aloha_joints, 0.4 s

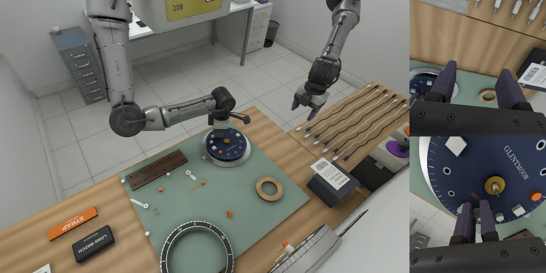R joints 26 20 -78 106 29 -92 22, 285 -18 74, 0 -1 -100, 83 -56 0, 11. L joints 73 49 -105 107 70 -68 -22, 450 248 191, 0 1 -100, 100 9 0, 60. Torso joints 569. Base. Camera 736 -409 756, -52 37 -77, 56 83 2
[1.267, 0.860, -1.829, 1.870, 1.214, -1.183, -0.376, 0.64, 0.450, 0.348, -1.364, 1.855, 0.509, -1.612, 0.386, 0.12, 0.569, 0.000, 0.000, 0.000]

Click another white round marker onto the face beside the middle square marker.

[1.267, 0.860, -1.828, 1.870, 1.214, -1.182, -0.376, 0.64, 0.446, 0.252, -1.404, 1.788, 0.480, -1.612, 0.370, 0.00, 0.569, 0.000, 0.000, 0.000]
